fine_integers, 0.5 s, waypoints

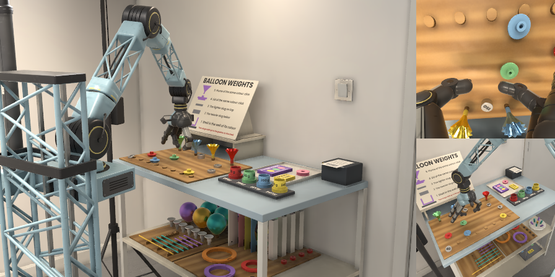R 739 134 71, 0 0 -100, 39 92 0, 45, tips 0 -36 158, 30 124 157, 0 33 160, -30 125 157. Camera -1036 -1296 584, 79 57 -20, 58 -81 -1
73865,13422,7134,-6290,-30778,8,4511,0,-3566,15803,3034,12432,15712,0,3274,15979,-3034,12489,15678

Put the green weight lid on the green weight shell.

75639,19451,6696,-8103,-30393,-52,4517,0,-3554,15810,3034,12421,15707,0,3230,15973,-3034,12487,15662
